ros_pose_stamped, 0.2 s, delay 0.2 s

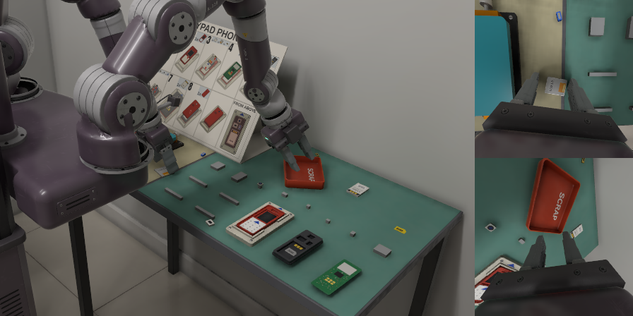R 523 -275 80, 40 -31 -87, 84 -25 48, 35. L 342 12 25, 33 -5 -94, -17 -98 -1, 58. Base. Camera -434 -908 715, 66 57 -49, 68 -74 4
right_pose: {position: {x: 0.5229, y: -0.2752, z: 0.0801}, orientation: {x: 0.787, y: 0.560, z: 0.076, w: 0.248}}
right_gripper: {position: 0.0355}
left_pose: {position: {x: 0.3423, y: 0.0120, z: 0.0252}, orientation: {x: 0.982, y: -0.087, z: 0.170, w: 0.010}}
left_gripper: {position: 0.0580}
base: {forward: 0.0000, left: 0.0000, turn_left: 0.000}

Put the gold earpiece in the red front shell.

right_pose: {position: {x: 0.5864, y: -0.2608, z: 0.0777}, orientation: {x: 0.913, y: 0.280, z: 0.143, w: 0.261}}
left_pose: {position: {x: 0.3428, y: 0.0122, z: 0.0256}, orientation: {x: 0.981, y: -0.088, z: 0.170, w: 0.012}}
